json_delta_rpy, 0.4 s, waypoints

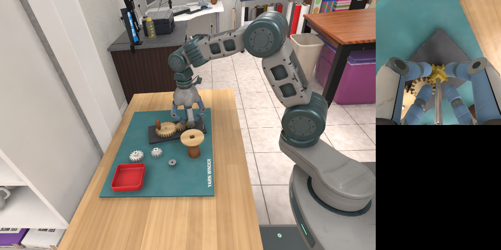R 500 -333 59, 0 0 -100, -23 97 0, 36, tips 0 -27 158, 27 0 157, 0 27 157, -27 0 157. Base. Camera 414 386 607, 10 -78 -62, -99 -5 -10

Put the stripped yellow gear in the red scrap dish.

{"arm": {"position": {"x": 0.8, "y": -0.2, "z": -4.0}, "rotation": {"roll": -0.1, "pitch": -0.1, "yaw": 0.0}, "thumb": {"thumb_x": 0.0, "thumb_y": 0.3, "thumb_z": 0.1}, "index": {"index_x": -1.0, "index_y": 0.0, "index_z": 0.0}, "middle": {"middle_x": 0.0, "middle_y": -1.0, "middle_z": 0.0}, "ring": {"ring_x": 1.1, "ring_y": 0.0, "ring_z": 0.0}}}
